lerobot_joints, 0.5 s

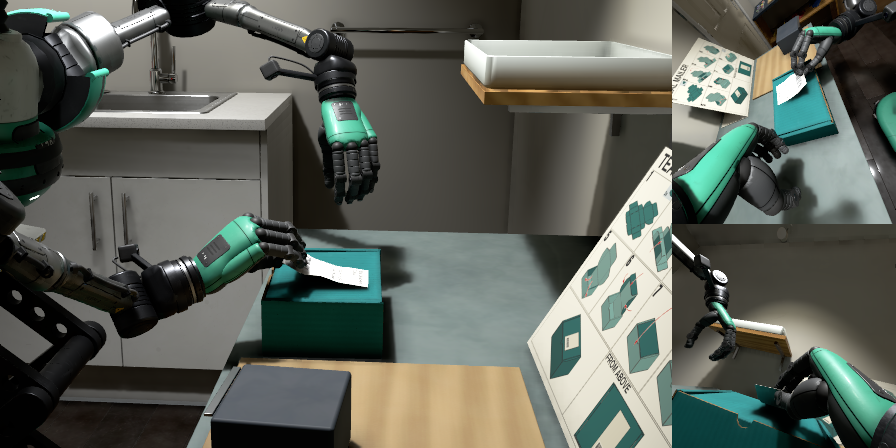R joints 86 58 -124 126 109 67 -32, 474 -59 912, 73 59 -36, 44 0 90, 0, tips 15 42 123, 21 53 125, 4 54 125, -12 50 121, -27 54 109. L joints 133 49 -127 98 -53 53 143, 525 167 949, -4 14 -99, -36 92 15, 50, tips 15 -14 124, 21 -79 125, 4 -80 125, -12 -80 122, -27 -82 109. Torso joints 206. Base. Camera 583 -1133 1245, -4 96 -26, 100 5 1
{"right_j1.pos": 86.1, "right_j2.pos": 57.6, "right_j3.pos": -123.8, "right_j4.pos": 126.1, "right_j5.pos": 109.1, "right_j6.pos": 66.9, "right_j7.pos": -32.3, "right_grip.pos": 0, "right_thumb_x.pos": 15.3, "right_thumb_y.pos": 42.4, "right_thumb_z.pos": 123.4, "right_index_x.pos": 21.1, "right_index_y.pos": 53.1, "right_index_z.pos": 124.8, "right_middle_x.pos": 4.3, "right_middle_y.pos": 53.7, "right_middle_z.pos": 124.9, "right_ring_x.pos": -12.3, "right_ring_y.pos": 50.4, "right_ring_z.pos": 121.2, "right_little_x.pos": -26.9, "right_little_y.pos": 54.4, "right_little_z.pos": 108.9, "left_j1.pos": 133.4, "left_j2.pos": 48.8, "left_j3.pos": -127.3, "left_j4.pos": 97.9, "left_j5.pos": -53.5, "left_j6.pos": 52.7, "left_j7.pos": 143.4, "left_grip.pos": 52, "left_thumb_x.pos": 14.9, "left_thumb_y.pos": -14.4, "left_thumb_z.pos": 123.9, "left_index_x.pos": 21.1, "left_index_y.pos": -78.9, "left_index_z.pos": 125.3, "left_middle_x.pos": 4.4, "left_middle_y.pos": -79.7, "left_middle_z.pos": 125.1, "left_ring_x.pos": -12.2, "left_ring_y.pos": -79.8, "left_ring_z.pos": 121.6, "left_little_x.pos": -27.3, "left_little_y.pos": -82.4, "left_little_z.pos": 108.9, "t1.pos": 205.7, "forward.pos": 0.0, "left.pos": 0.0, "turn_left.pos": 0.0}

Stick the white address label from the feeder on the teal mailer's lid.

{"right_j1.pos": 85.7, "right_j2.pos": 56.5, "right_j3.pos": -123.3, "right_j4.pos": 126.0, "right_j5.pos": 109.9, "right_j6.pos": 67.2, "right_j7.pos": -33.2, "right_grip.pos": 0, "right_thumb_x.pos": 15.5, "right_thumb_y.pos": 52.1, "right_thumb_z.pos": 119.8, "right_index_x.pos": 20.6, "right_index_y.pos": 45.4, "right_index_z.pos": 121.8, "right_middle_x.pos": 4.8, "right_middle_y.pos": 49.1, "right_middle_z.pos": 122.8, "right_ring_x.pos": -12.3, "right_ring_y.pos": 50.9, "right_ring_z.pos": 121.2, "right_little_x.pos": -27.3, "right_little_y.pos": 53.6, "right_little_z.pos": 108.6, "left_j1.pos": 130.4, "left_j2.pos": 39.2, "left_j3.pos": -125.5, "left_j4.pos": 95.6, "left_j5.pos": -53.6, "left_j6.pos": 48.1, "left_j7.pos": 149.8, "left_grip.pos": 52, "left_thumb_x.pos": 15.0, "left_thumb_y.pos": -14.1, "left_thumb_z.pos": 123.9, "left_index_x.pos": 21.1, "left_index_y.pos": -79.0, "left_index_z.pos": 125.3, "left_middle_x.pos": 4.3, "left_middle_y.pos": -80.5, "left_middle_z.pos": 125.1, "left_ring_x.pos": -12.2, "left_ring_y.pos": -79.7, "left_ring_z.pos": 121.6, "left_little_x.pos": -27.5, "left_little_y.pos": -82.8, "left_little_z.pos": 108.9, "t1.pos": 205.7, "forward.pos": 0.0, "left.pos": 0.0, "turn_left.pos": 0.0}
